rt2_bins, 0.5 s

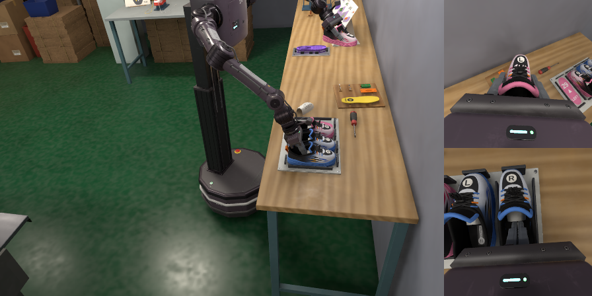R 633 -377 64, 40 13 -91, 31 -95 1, 1. L 596 285 339, 74 -20 -64, -26 -97 0, 53. Base. Camera 1051 -1564 1061, -47 65 -60, 85 51 -12

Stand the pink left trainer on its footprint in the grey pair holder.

0 114 125 158 130 127 128 242 128 128 128 128 128 128 159 128 128 128
